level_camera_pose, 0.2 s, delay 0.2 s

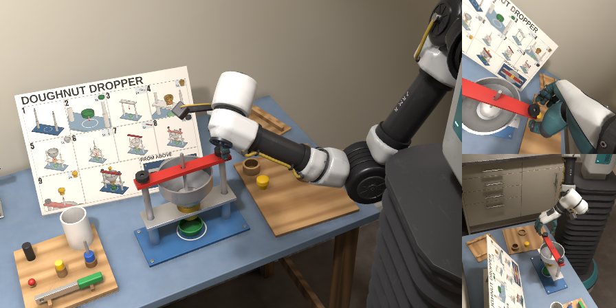R -62 774 981, 0 100 0, -23 0 97, 42, tips 15 18 124, 21 75 125, 4 76 125, -13 76 122, -28 78 109. Base. Camera 1000, -3 63 78, 100 5 0
R484694495500600500477500597042t500500500i500500500m500500500r500500500l500500500 B500500500

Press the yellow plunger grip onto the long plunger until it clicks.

R485689496500600500471500596044t500499500i500501500m500501500r500501500l500502500
